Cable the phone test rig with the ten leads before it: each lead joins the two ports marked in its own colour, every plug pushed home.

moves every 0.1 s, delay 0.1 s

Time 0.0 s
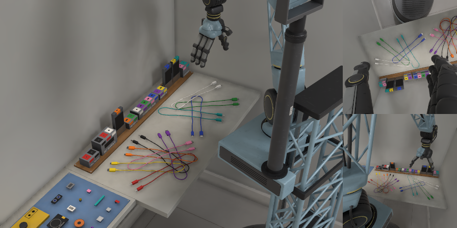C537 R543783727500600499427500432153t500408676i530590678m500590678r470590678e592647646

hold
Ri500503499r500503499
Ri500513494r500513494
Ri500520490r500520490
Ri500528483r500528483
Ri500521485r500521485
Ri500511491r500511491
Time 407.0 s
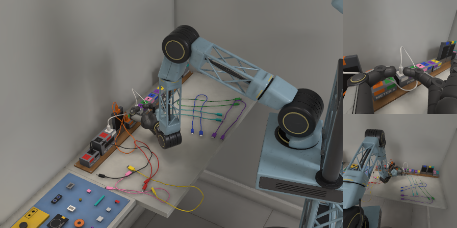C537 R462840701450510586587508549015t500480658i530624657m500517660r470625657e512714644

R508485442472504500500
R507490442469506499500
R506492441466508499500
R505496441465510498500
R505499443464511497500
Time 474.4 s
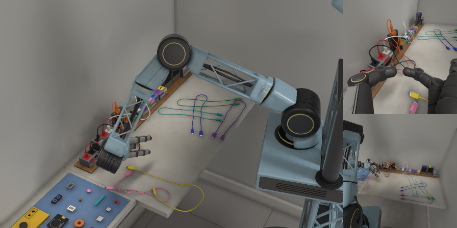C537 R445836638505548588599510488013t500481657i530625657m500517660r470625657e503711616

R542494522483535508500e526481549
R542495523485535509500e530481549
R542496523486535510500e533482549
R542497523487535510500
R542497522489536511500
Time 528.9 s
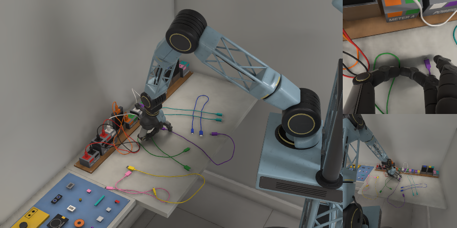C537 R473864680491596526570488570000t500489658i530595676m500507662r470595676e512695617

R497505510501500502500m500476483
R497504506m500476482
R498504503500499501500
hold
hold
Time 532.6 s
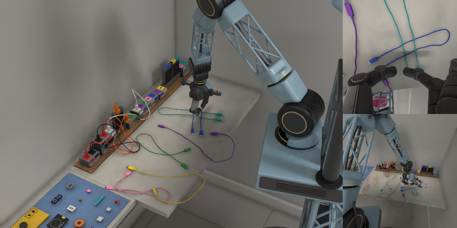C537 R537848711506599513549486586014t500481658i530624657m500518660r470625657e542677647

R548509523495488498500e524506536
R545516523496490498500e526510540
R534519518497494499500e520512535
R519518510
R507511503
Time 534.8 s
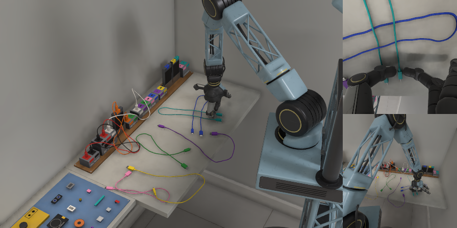C537 R550865723507599507541491591015t500480658i530624657m500518660r470625657e545691668

R500506500
R500506500
R500505500
R500504500
R501504501
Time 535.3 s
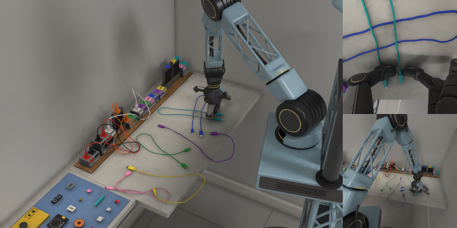C537 R550867723507600507541491591014t500480657i530624657m500518660r470625657e545693669

R501504501
Rt500499502
hold
Rt500499503
hold
Rt500498503
Rt500498503
Rt500498504
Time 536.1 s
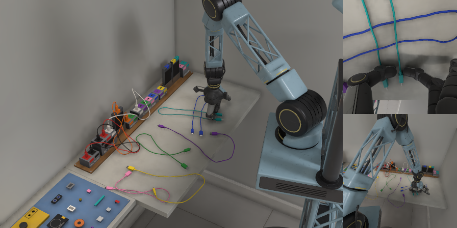C537 R550867723507600506541491591014t500480657i530624657m500518660r470625657e546693670

hold
R501501501
R501500501t500500502m500498500
R500500500t500504500m500495500
Rt500505499m500495500
Rt500505499m500495500
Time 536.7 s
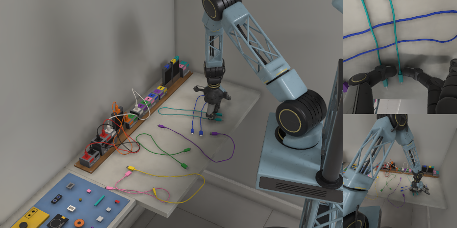C537 R550867723507600507541491591009t500482658i530624657m500514660r470625657e546692669

Rt500504500m500495500
Rt500504500m500495500
Rt500504500m500495500
Rt500504500m500495500
Rt500500499m500499499
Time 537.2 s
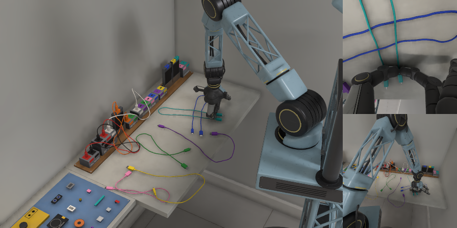C537 R550867723507599507541491591000t500487659i530624657m500508661r470625657e545692669

Rt500503498i500498502m500494497r500499501
R501501500t500504497i500496503m500494496r500498502
Rt500504498r500497502
Ri500497502r500497502
R500498500i500498502
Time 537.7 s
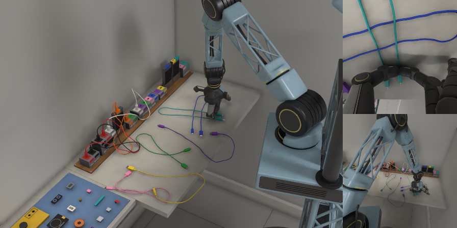C537 R550867723507599507541491591000t500487658i530620661m500508660r470621660e546692669

R500495500r500497502
R500492500
R500490500
R500487500
R500484499
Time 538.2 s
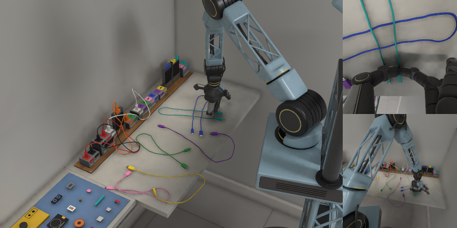C537 R550862723507599507541490591000t500487658i530618662m500508660r470618662e546689666

R500481499
R500479500
R500480501
R500483500
R501491500
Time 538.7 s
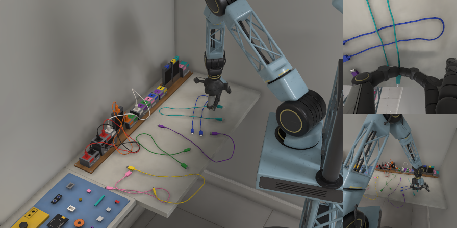C537 R550853723507599507541490591000t500487658i530618662m500507660r470618662e548683660

R500497500t500504498m500494497r500499501
Ri500499501m500493497r500498502
Rm500492496r500498502
Rt500505497m500492495r500497502
Rt500506497i500501499m500491495
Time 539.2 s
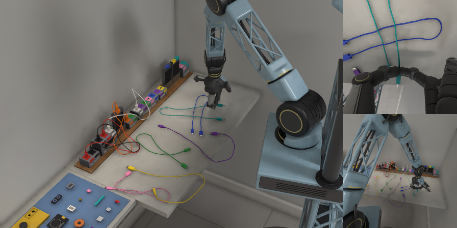C537 R550852723507599507541490591000t500488658i530618663m500507660r470615664e547682660

Rt500506496i500501499m500490494r500498502
hold
Rt500507496i500498501m500488493r500498501
hold
R500498501t500508495i500496503m500487492r500498501
R498490503501501500500t500509495i500495503m500486491r500499501
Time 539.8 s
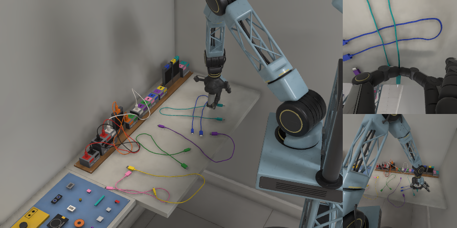C537 R550852723507599507541490591000t500488658i530616664m500507660r470612666e547682660

R496479508503502501500
R490468519509504505500t500510494i500496503m500485490r500498501
R485461530517507508500
R481460537522510512500i500498502m500483489r500498501
R479463538524511514500t500511493i500498501
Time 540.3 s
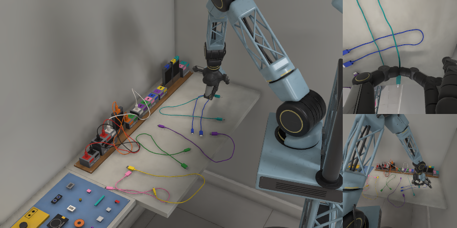C537 R545838733500597524549479585000t500488658i530611668m500507660r470610668e554672652

R483471535522510513500i500498501m500482488r500498501
R487479529519508512500e536490514
R486482525517507511500t500512492i500498501m500481487r500498502e531495516
R484481528518507514500t500513492m500480486e525500518
R481479535522508518500e521506524
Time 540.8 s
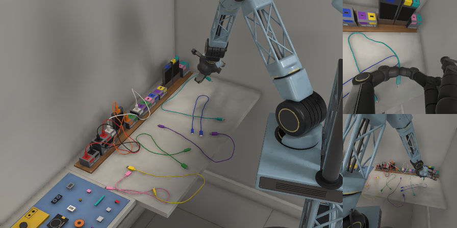C537 R536824750487581556567466565000t500488658i530608669m500507660r470608669e568667657

R477479541524507522500t500514491i500498501m500479485r500497501e519515533
R475480544525507524500m500478484
R474482545525505525500
R473484545525504526500t500515490i500498501m500476483r500499501
R474488546524502526500e492550544
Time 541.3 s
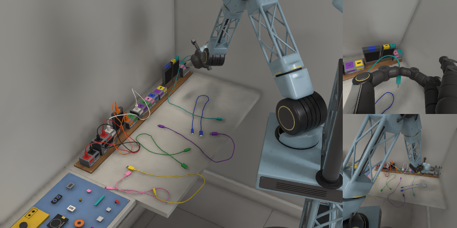C537 R523813773471543586587474542000t500488658i530606670m500507661r470605670e573680676

R474492545522501525500i500498502m500475482r500498502e482555539
R472497543521499523500t500516489i500498501m500474481e472559532
R471503542518498520500e473562530
R471510538514498516500t500517488i500498501m500473479r500498501
R479512527509499510500
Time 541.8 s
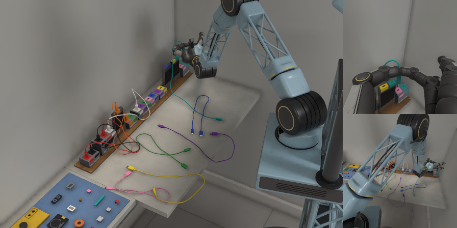C537 R508809796463499593593497537000t500488658i530602672m500507661r470603672e562708692

R487511514t500518487i500498501m500472478r500498501
R493506504t500519487m500471477r500498501
Ri500497501r500497501
hold
Rt500520486i500498501m500469475r500498501
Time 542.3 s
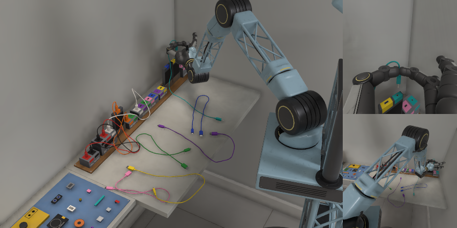C537 R503813801463491592593500537000t500489658i530599674m500507661r470599674e560715694

hold
Rt500521485i500498501m500468474r500498501
hold
Rt500521484i500498501m500467472r500498501
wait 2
R500505498t500522483i500498501m500466471r500498501
R500509497
R500512497
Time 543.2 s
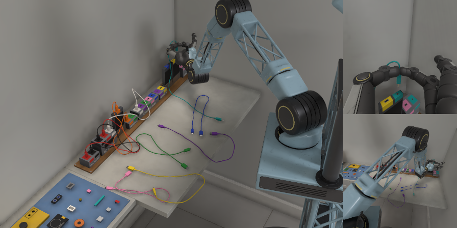C537 R503815801463491592593500537000t500489659i530595676m500507661r470596676e560716695

R501510497500500499500
R500508498
R499505501
R499504502
R500503502
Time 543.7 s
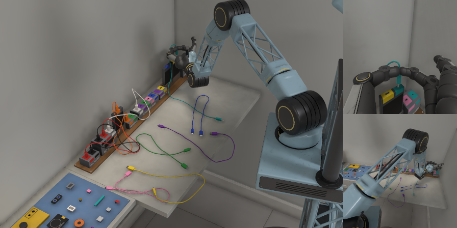C537 R503819801463492592593499537000t500489659i530595676m500507661r470595676e559719696

R500502502
R499501502
R499501502
R500501501
R500502500
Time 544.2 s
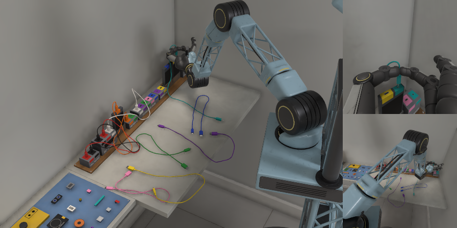C537 R503820801463492592593499537000t500489659i530595676m500507661r470595676e559721696

R500502499
R500502499
R500503499
hold
hold
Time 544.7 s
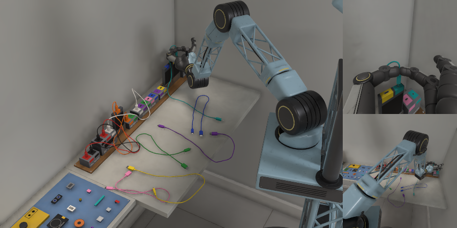C537 R503821801463491592593499537000t500489659i530595676m500507661r470595676e559721697

hold
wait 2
R501502497
R501503496
R501504496
R500505498t500520485m500468474
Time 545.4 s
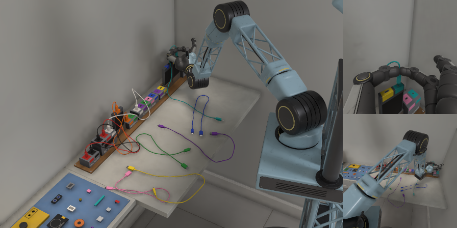C537 R503821801463491592593499537000t500489659i530595676m500507661r470595676e559721697

R500505498499500500500t500518487i500501500m500471478r500501499
Rt500516489i500503499m500474481r500503498
Rt500514490i500505498m500477483r500506497
Rt500512491i500507497m500480486r500507497
Rt500510493i500508496m500483489r500508496
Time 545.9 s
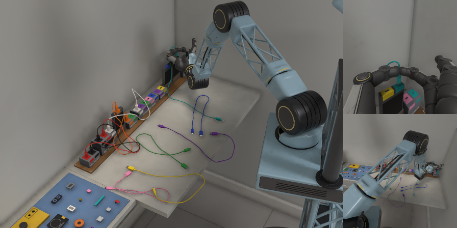C537 R503821800463491592593500537000t500489659i530600674m500507662r470600674e559721697

Rt500508495i500508495m500487492r500508496
Rt500506496i500508495m500491494r500508495
Ri500508495r500508495
hold
Ri500504497m500489494r500504497
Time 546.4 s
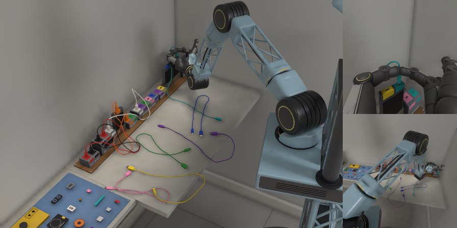C537 R503821800463491592593500537000t500489659i530612667m500507662r470612667e559722697

R500504499
R500505498t500508495m500488492
hold
R500505499m500486491
Rt500509494i500499501r500499501
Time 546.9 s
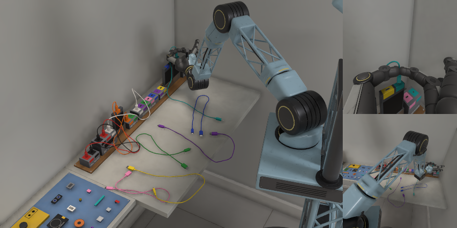C537 R503822800463491592593500537000t500489659i530614665m500507662r470614665e559722697

Rm500485490
hold
Rt500510493i500498501m500483489r500498501
hold
Rt500511492i500498501m500482488r500498501
hold
Rt500512492i500498501m500481487r500498501
R501504499
R500502500t500513491i500498502m500479485r500498502
R500500500t500512491i500500501m500481486r500500501
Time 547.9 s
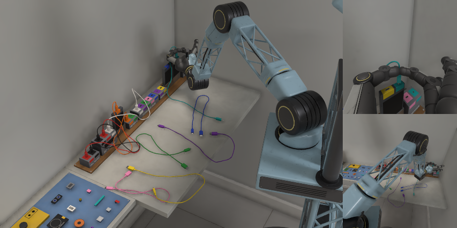C537 R503822800463491592593500537000t500489659i530609668m500507662r470609668e559722697

Rt500506494i500505497m500490491r500505497
Rt500497498i500512491m500503497r500512491
Rt500492499i500513490m500510498r500514489
Rt500491500i500511491m500511499
Rt500493500
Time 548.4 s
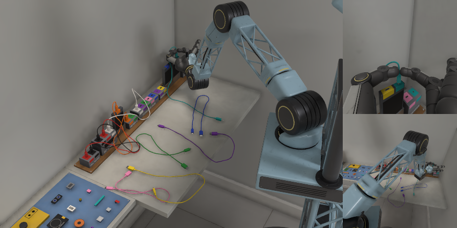C537 R503822800463492592593500537008t500483658i530622659m500514659r470623659e559722697

Rt500497500i500502498m500503501r500502498
hold
R500500499
R502500496
R503499492
R504499490t500501500
